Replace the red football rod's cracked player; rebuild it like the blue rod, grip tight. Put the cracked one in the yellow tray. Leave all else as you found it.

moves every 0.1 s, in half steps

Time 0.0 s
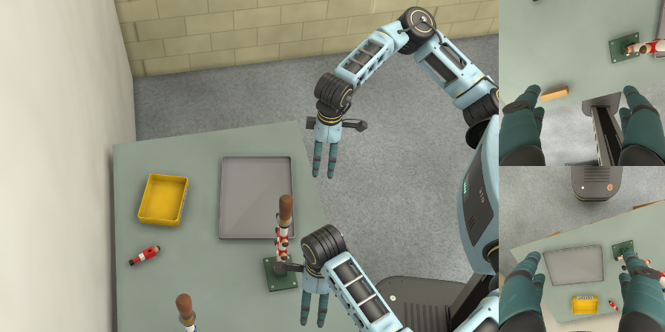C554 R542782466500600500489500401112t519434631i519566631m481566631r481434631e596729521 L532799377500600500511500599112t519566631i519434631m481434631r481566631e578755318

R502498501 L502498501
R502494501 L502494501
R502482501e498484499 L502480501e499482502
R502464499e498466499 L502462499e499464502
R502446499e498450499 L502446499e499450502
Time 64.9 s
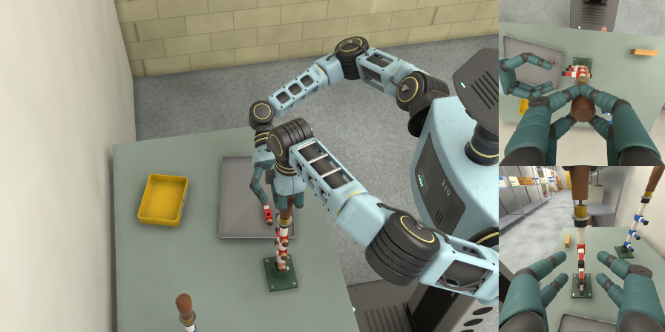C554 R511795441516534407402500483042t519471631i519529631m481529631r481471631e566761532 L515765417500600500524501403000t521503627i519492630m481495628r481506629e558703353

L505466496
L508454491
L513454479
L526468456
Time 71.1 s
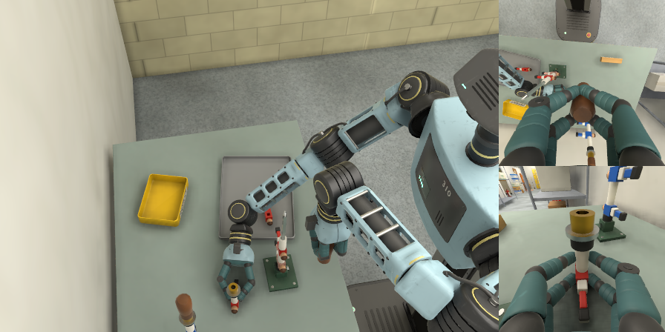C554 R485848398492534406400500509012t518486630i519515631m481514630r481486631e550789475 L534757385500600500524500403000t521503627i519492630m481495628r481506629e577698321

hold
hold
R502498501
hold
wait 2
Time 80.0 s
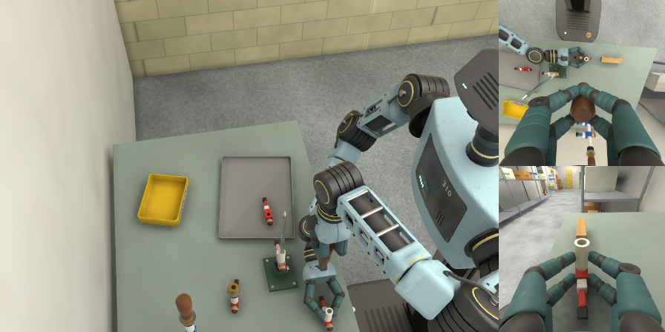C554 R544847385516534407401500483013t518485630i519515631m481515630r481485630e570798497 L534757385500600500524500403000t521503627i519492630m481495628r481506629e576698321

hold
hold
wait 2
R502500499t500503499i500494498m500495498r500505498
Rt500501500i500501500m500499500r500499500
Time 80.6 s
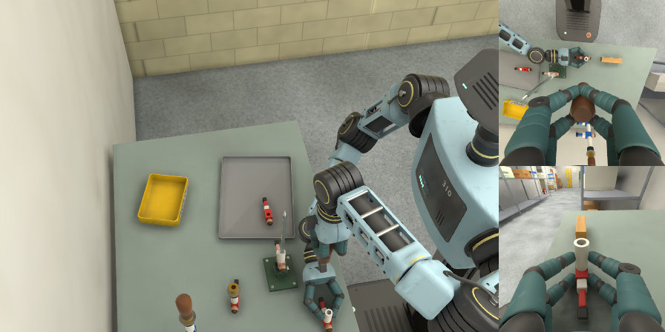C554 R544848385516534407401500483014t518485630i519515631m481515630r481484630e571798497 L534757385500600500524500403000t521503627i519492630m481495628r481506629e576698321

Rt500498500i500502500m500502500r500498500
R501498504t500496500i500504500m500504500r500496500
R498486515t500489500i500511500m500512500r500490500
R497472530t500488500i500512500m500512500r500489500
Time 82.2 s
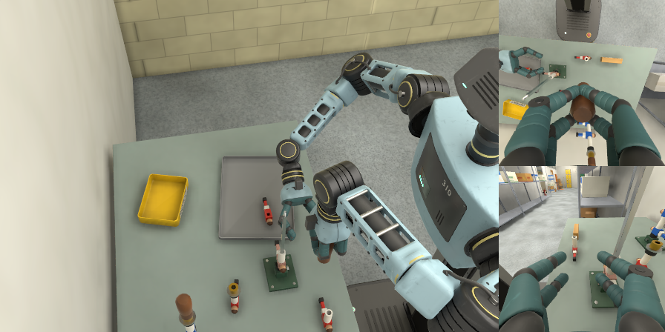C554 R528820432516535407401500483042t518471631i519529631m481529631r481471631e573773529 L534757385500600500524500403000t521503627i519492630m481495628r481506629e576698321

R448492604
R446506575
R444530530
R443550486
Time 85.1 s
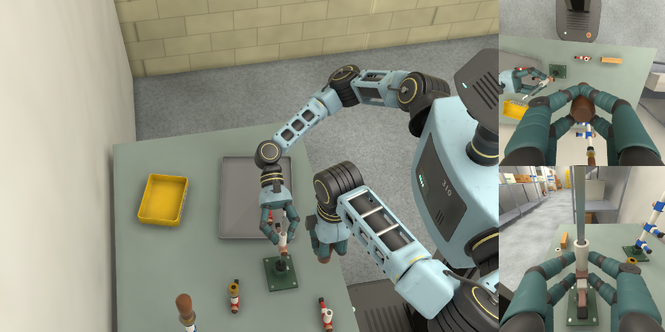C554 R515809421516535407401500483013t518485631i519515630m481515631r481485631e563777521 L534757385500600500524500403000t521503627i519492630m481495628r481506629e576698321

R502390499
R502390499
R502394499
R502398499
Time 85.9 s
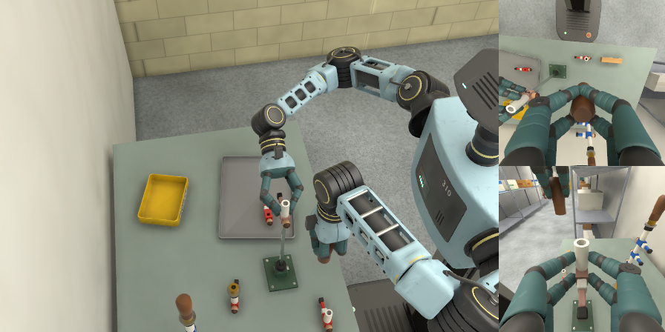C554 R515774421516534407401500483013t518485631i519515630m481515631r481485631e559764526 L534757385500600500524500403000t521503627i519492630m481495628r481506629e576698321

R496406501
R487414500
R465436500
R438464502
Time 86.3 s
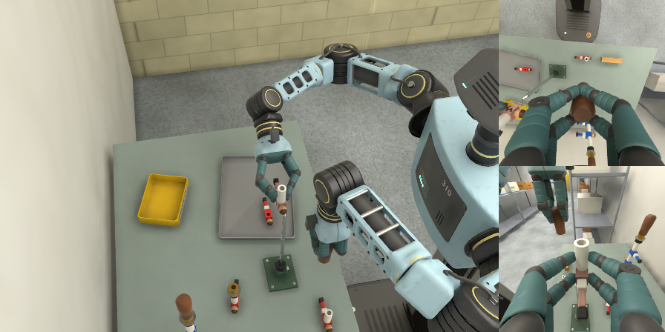C554 R511761421516534407401500483013t518485631i519515630m481515631r481485631e556760525 L534757385500600500524500403000t521503627i519492630m481495628r481506629e576698321

R409494505500502500500
R395522505500506500500
R401558505500514500500
R416588505500520500500e490526474
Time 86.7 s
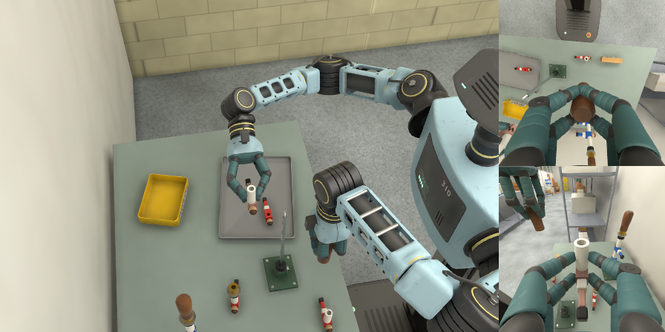C554 R494766422513534407401501487013t518485631i519515630m481515631r481485631e548763517 L534757385500600500524500403000t521503627i519492630m481495628r481506629e576698321

R437612505501526502500e507532488
R449622505501530502500e517536495
R457630503501532502500
R459632504501532502500
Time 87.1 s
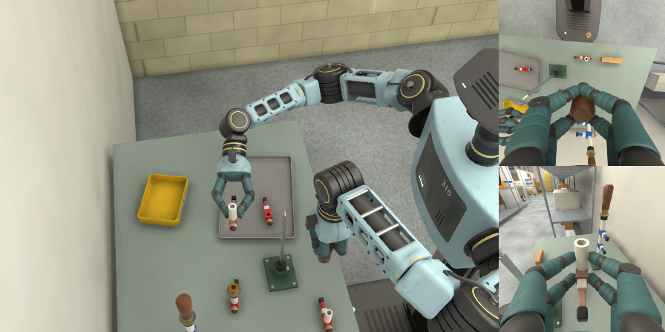C554 R485783423500533406400500500013t518485631i519515630m481515631r481485631e550768515 L534757385500600500524500403000t521503627i519492630m481495628r481506629e577698321

R461634502502530501500
R461634502502530499500
R461632504502532499500
R463632503502532501500
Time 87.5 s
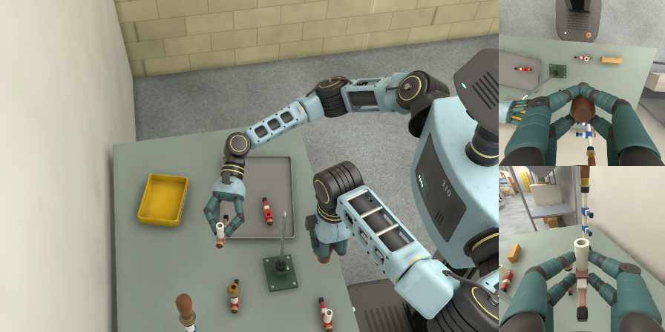C554 R476808423482534408402501520013t518485631i519515630m481515631r481485631e553777511 L534757385500600500524500403000t521503627i519492630m481495628r481506629e576698321

R466634504502528501500e511548453
R471636502502524501500e505548442
R478636503502520501500e502546430
R487634500e499542421
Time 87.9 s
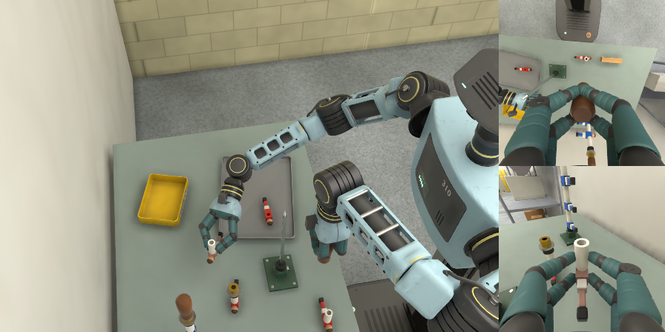C554 R470830424470534411405500532013t518485631i519515630m481515631r481485631e554785502 L534757385500600500524500403000t521503627i519492630m481495628r481506629e576698321

R496618501502508499500e494530420
R502596499e488520426
R504568499e486508441
R504544499
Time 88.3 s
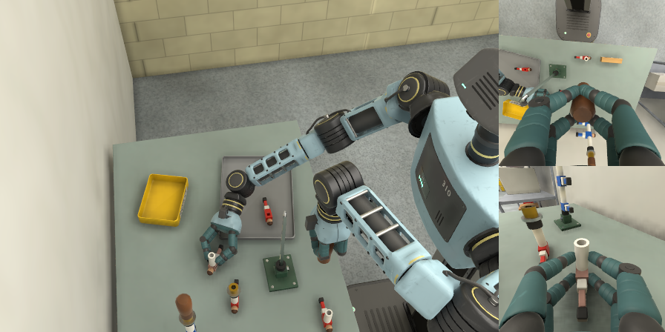C554 R470846423468534411406501534013t518485631i519515630m481515631r481485631e553789489 L534757385500600500524500403000t521503627i519492630m481495628r481506629e576698321

R504524499
hold
hold
hold
hold
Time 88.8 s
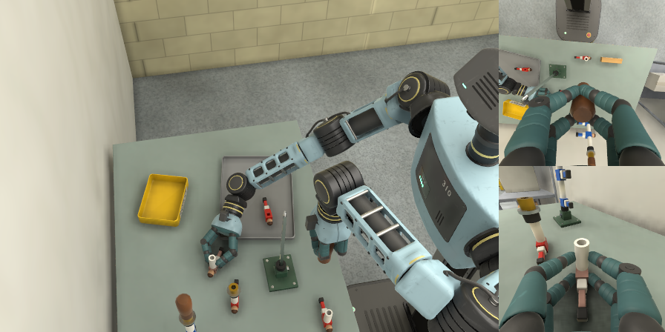C554 R470848423468534412406500534014t518485631i519515630m481515631r481485631e552789487 L534757385500600500524500403000t521503627i519492630m481495628r481506629e576698321

R502500501t500504499i500494498m500493497r500507497
Rt500499500i500499500m500501500r500501500
Rt500498500i500502500m500502500r500498500
R502498501t500496500i500504500m500504500r500496500
R499490498t500490500i500511500m500511500r500489500
R498478494t500488500i500512500m500513499r500487499
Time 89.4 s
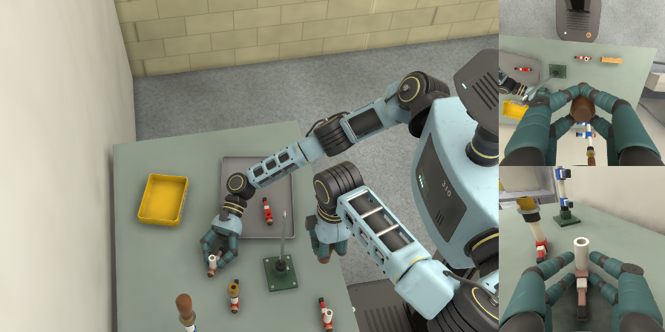C554 R470848423468535412406500534023t518480631i519520631m481520631r481481631e552790487 L534757385500600500524500403000t521503627i519492630m481495628r481506629e576698321

R498462488m500510500r500490500
R499452484m500505500
R498454486
R498462488
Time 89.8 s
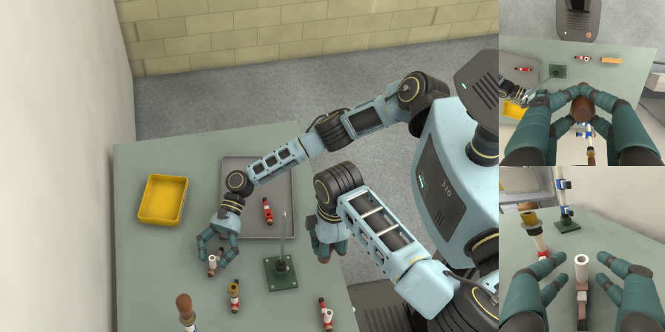C554 R469842421468535412406500534041t518471631i519529631m481529631r481471631e553789491 L534757385500600500524500403000t521503627i519492630m481495628r481506629e576698321

R500476494
hold
R502494499
hold
hold
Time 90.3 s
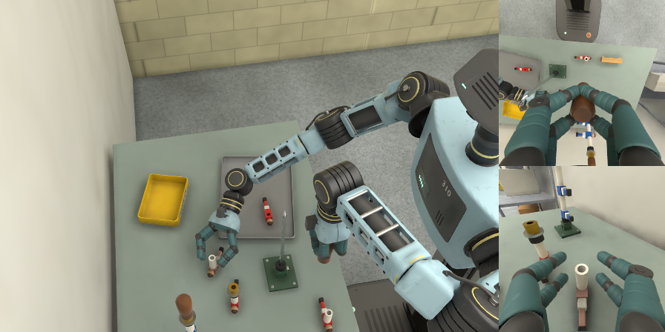C554 R469839420468535412406500534042t518471631i519529631m481529631r481471631e553789492 L534757385500600500524500403000t521503627i519492630m481495628r481506629e576698321

hold
R501498498t500511501i500489501m500488500r500512500
hold
Rt500512500i500488500m500487500r500513500
Rt500504499m500494499r500506499
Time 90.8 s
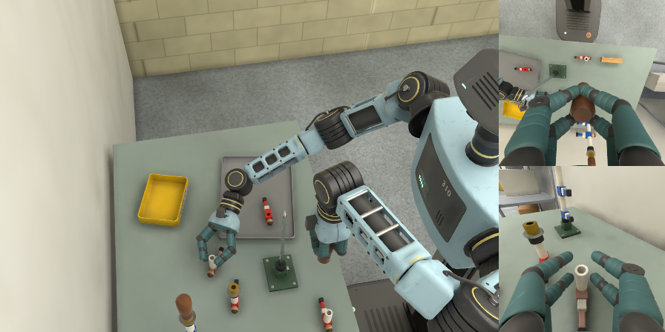C554 R469839420468535412406500534022t518482632i519519632m481518631r481481631e553789492 L534757385500600500524500403000t521503627i519492630m481495628r481506629e576698321

Rt500505498i500493498m500493498r500507498
Rt500508497i500489496m500489496r500511496
Rt500509497i500488495m500487495r500513495
R502496499r500513495
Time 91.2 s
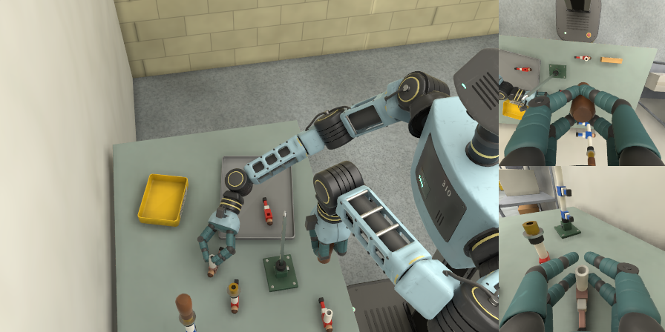C554 R469839420468535412406500534003t518490629i519509628m481515631r481485631e553789492 L534757385500600500524500403000t521503627i519492630m481495628r481506629e576698321

R502480499
R502458499i500498500
R505426503i500499500
R511406507498498501500e500470561
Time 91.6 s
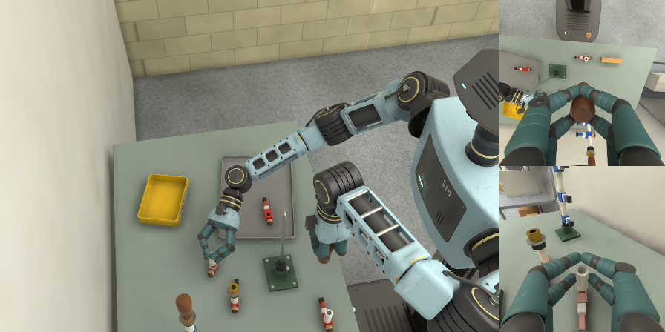C554 R469833420468535412406500534000t518492628i519506627m481515631r481485631e553787496 L534757385500600500524500403000t521503627i519492630m481495628r481506629e576698321

R524408522498492501500
R540426540498484501500
R561456563500476500500
R578480583500470500500
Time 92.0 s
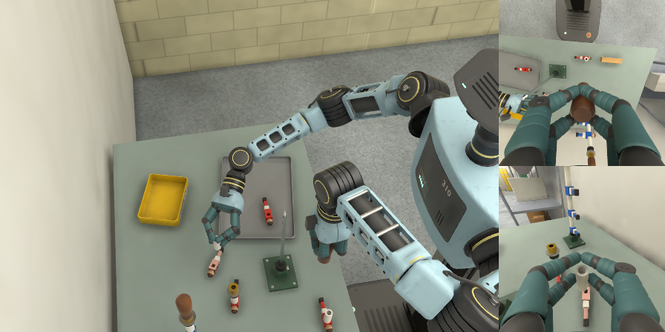C554 R474820426474535410404500528000t518492628i519506627m481515631r481485631e556782508 L534757385500600500524500403000t521503627i519492630m481495628r481506629e576698321

R588496596498464501500
R594502601498462501500
R594504601498462501500
R594506601500462500500e531472547
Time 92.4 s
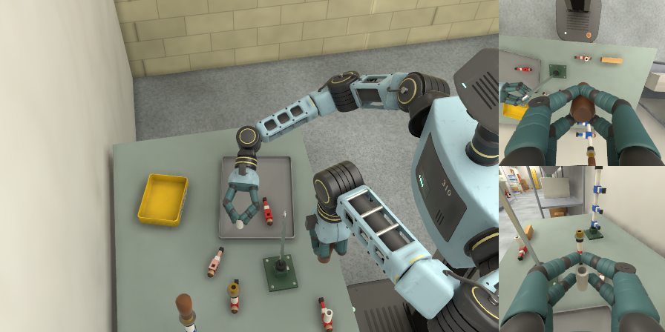C554 R490820442492534406400500509000t518492628i519506627m481515631r481485631e563779519 L534757385500600500524500403000t521503627i519492630m481495628r481506629e576698321

R591510598500462500500e525472540
R586516591500464500500e520476531
R568536573498472501500
R550556554498478499500
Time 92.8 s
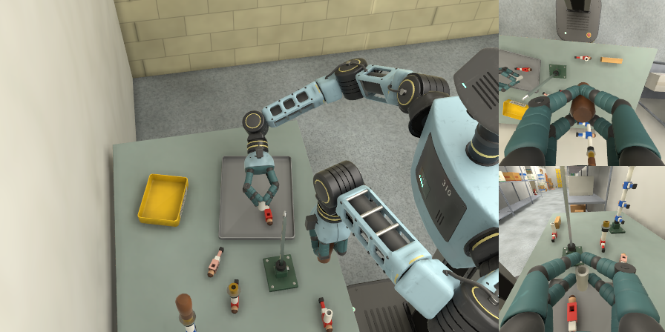C554 R504823458510535407401500489000t518492628i519506627m481515631r481485631e568774525 L534757385500600500524500403000t521503627i519492630m481495628r481506629e576698321

R530564529
R516560512
R509540501
R504520499
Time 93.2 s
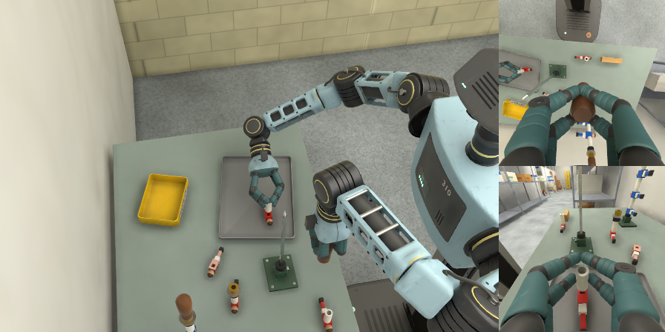C554 R508833462515533407401500484000t518492628i519506627m481515631r481485631e567779521 L534757385500600500524500403000t521503627i519492630m481495628r481506629e576698321

hold
hold
hold
hold
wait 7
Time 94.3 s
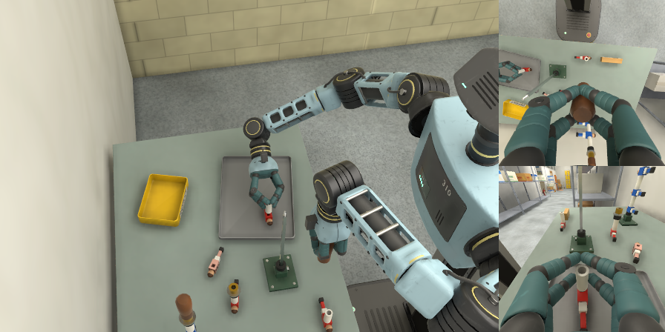C554 R508834462516534407401500484000t518492628i519506627m481515631r481485631e567779521 L534757385500600500524500403000t521503627i519492630m481495628r481506629e576698321

R503506497
R503516497501498502500
R503520497
R501520498
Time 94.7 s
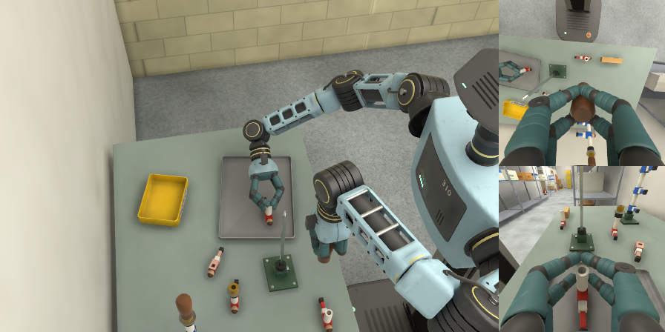C554 R508836461516534407401500483000t518492628i519506627m481515631r481485631e566780520 L534757385500600500524500403000t521503627i519492630m481495628r481506629e576698321

hold
hold
hold
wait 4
R502498499501500498500t500497501i500503501m500492497r500507497
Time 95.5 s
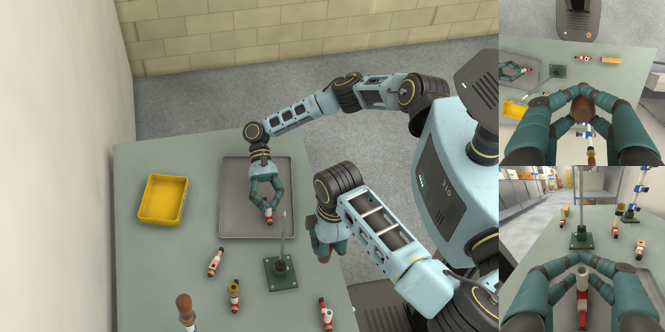C554 R508837461516534407401500483000t518492628i519506627m481515631r481485631e565781519 L534757385500600500524500403000t521503627i519492630m481495628r481506629e576698321

Rt500488503i500513503m500503500r500497500
R502500499500500500500t500481503i500521504m500512501r500488501
R501508502t500483502i500520503m500514501r500486501
R500520506501498502500m500511500r500488500
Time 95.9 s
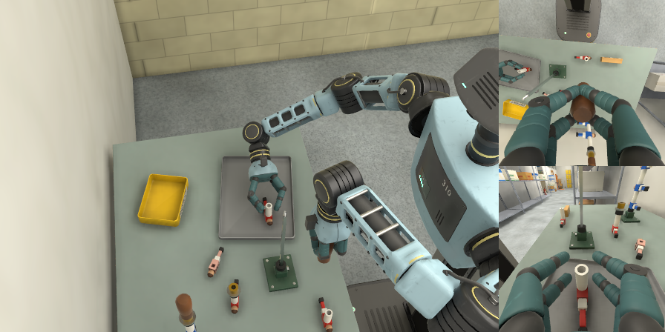C554 R507838462516534407402500483035t518474631i519525631m481526632r481475631e565781518 L534757385500600500524500403000t521503627i519492630m481495628r481506629e576698321

R499534511r500494500
R498542513500498500500
R498542515
R499534511
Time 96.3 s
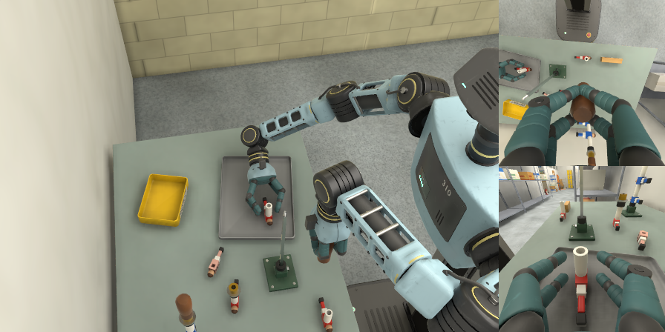C554 R507845464517534407402500482041t518471631i519529631m481529631r481471631e562784513 L534757385500600500524500403000t521503627i519492630m481495628r481506629e576698321

R502520506
hold
hold
hold
Rt500506500i500494500m500494500r500506500
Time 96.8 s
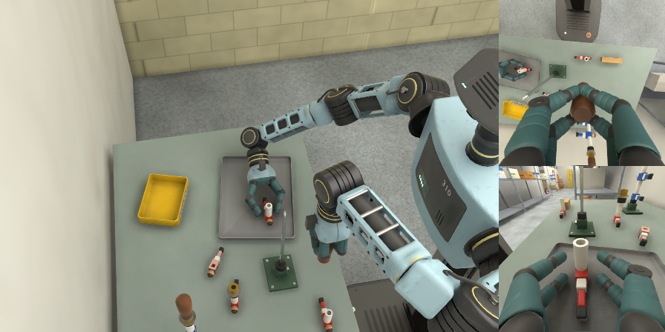C554 R507847465517534408402500482041t518471631i519529631m481529631r481471631e560785510 L534757385500600500524500403000t521503627i519492630m481495628r481506629e576698321

R502498499t500512500i500488500m500488500r500512500
Rt500512500i500488500m500488500r500512500
Rt500512500i500487500m500488500r500513500
Rt500505500i500494500m500495500r500506500
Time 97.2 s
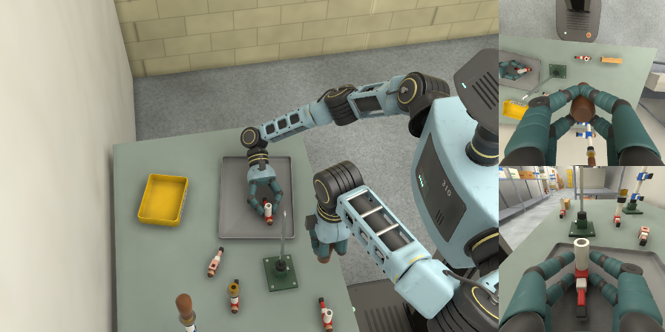C554 R507847465517534408402500482017t518484631i519517631m481518631r481483631e560785510 L534757385500600500524500403000t521503627i519492630m481495628r481506629e576698321

Rt500501500i500499500m500495500r500506500
Rt500503499i500495498m500496499r500504499
R502496499t500507497i500489495m500491496r500509496
R502482499t500510496i500485494m500487494r500513494
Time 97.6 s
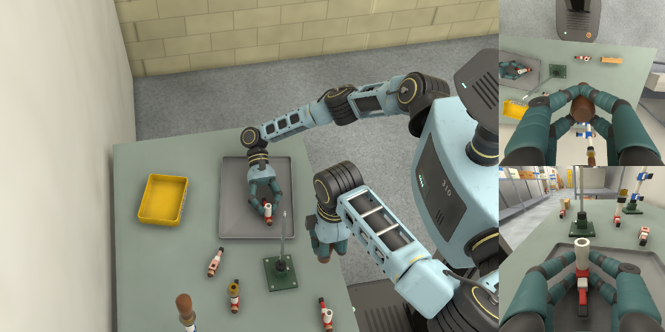C554 R507847465517534408402500482014t518485631i519516631m481516631r481485632e560785510 L534757385500600500524500403000t521503627i519492630m481495628r481506629e576698321

R502460499i500485494m500487494r500513494
R503430497m500487495
R503402497e526458565
R505384488e527448567
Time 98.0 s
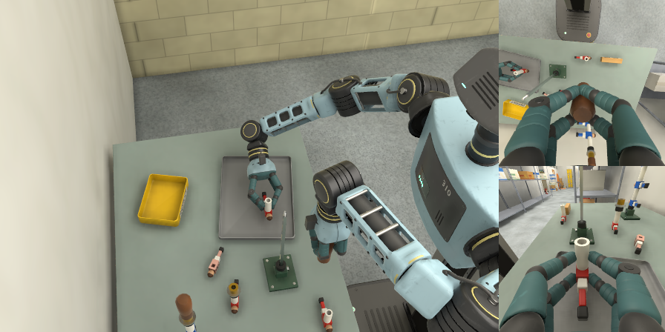C554 R507838465517535408402500482013t518486631i519515631m481515631r481486631e564781518 L534757385500600500524500403000t521503627i519492630m481495628r481506629e576698321

R506374479e523442562
R510372465
R512372457
R512374450
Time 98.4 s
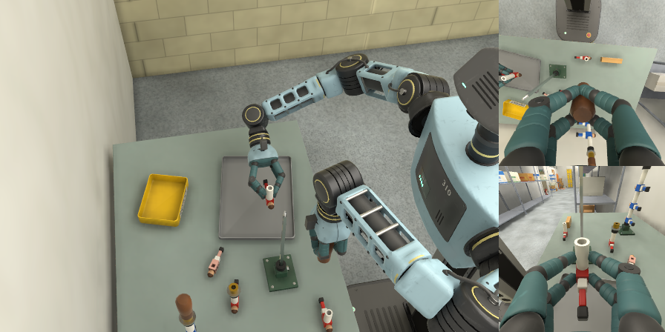C554 R508817460517535408402500482013t518486631i519515631m481515631r481486631e568771528 L534757385500600500524500403000t521503627i519492630m481495628r481506629e576698321

R511376448498500501500
R513376446
R513376446
R513376446
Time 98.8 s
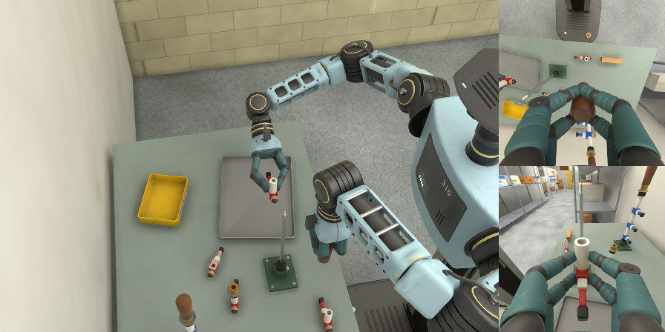C554 R509799452517535408402500482013t518486631i519515631m481515631r481486631e569764532 L534757385500600500524500403000t521503627i519492630m481495628r481506629e576698321

R511378446498502501500
R513378446e484472503
R512380444e479476498
R515394433
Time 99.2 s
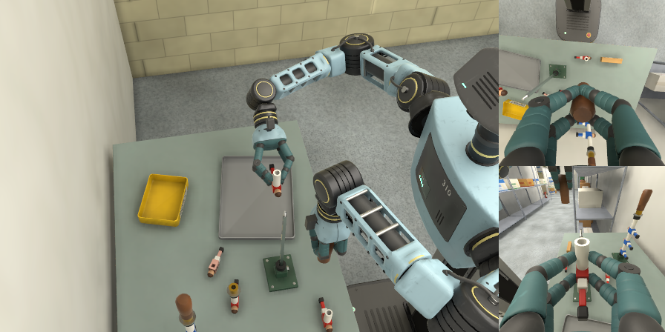C554 R511775442516535408401500483013t518486631i519515631m481515631r481486631e567759533 L534757385500600500524500403000t521503627i519492630m481495628r481506629e576698321

R517416419
R520446408
R519474406
R516496422
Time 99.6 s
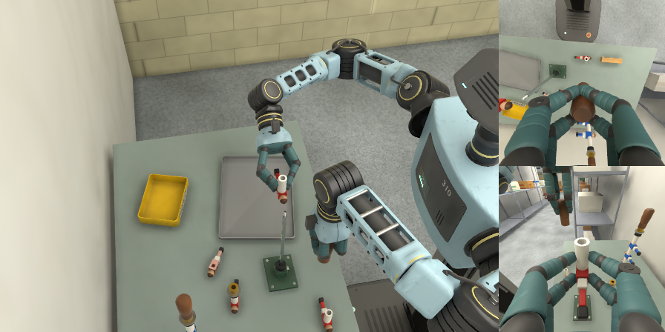C554 R513764428516535408402500483013t518486631i519515631m481515631r481486631e561760529 L534757385500600500524500403000t521503627i519492630m481495628r481506629e576698321

R512508444
R510510470
R506506486
hold
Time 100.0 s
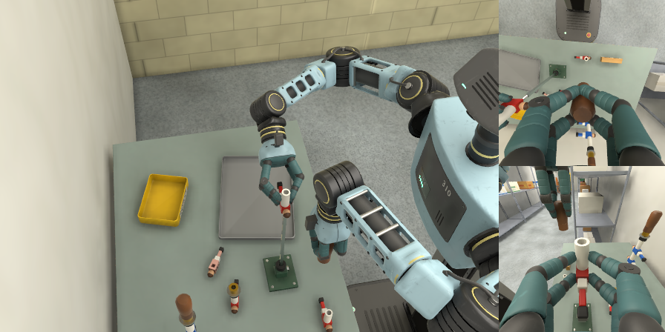C554 R515766421516534407402500483013t518486631i519515631m481515631r481486631e558763526 L534757385500600500524500403000t521503627i519492630m481495628r481506629e576698321

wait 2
R502500499
R502502501
R502506501
R504510501
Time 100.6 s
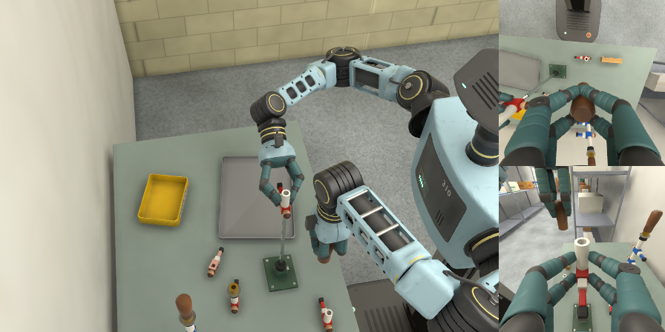C554 R515766421516534407401500483013t518486631i519515631m481515631r481486631e558763526 L534757385500600500524500403000t521503627i519492630m481495628r481506629e576698321

R504512499
R504512499
R502512499
hold
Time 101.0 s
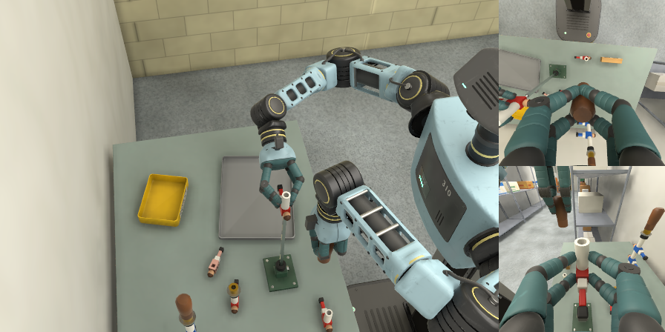C554 R515769421516534407401500483013t518486631i519515631m481515631r481486631e559764526 L534757385500600500524500403000t521503627i519492630m481495628r481506629e576698321

hold
hold
hold
R504512499
R504526499
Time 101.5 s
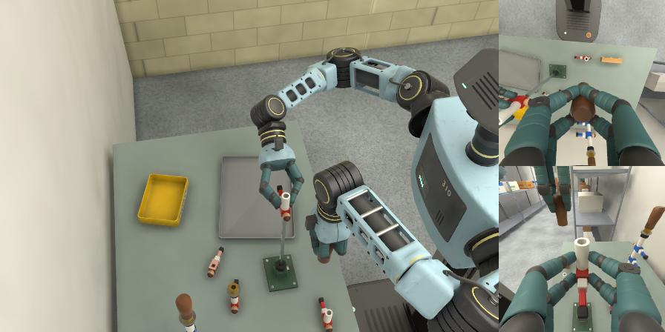C554 R515770421516534407401500483013t518486631i519515631m481515631r481486631e559764526 L534757385500600500524500403000t521503627i519492630m481495628r481506629e576698321

R502540499
R502544499
R502548499
R502552499
